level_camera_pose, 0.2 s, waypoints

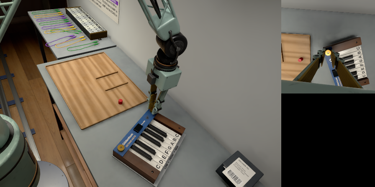R 144 638 590, 0 100 0, 52 0 -86, 25. Base. Camera 732, 9 69 72, 99 -13 0
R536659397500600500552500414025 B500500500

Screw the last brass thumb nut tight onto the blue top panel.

R536659397500600500573500432040
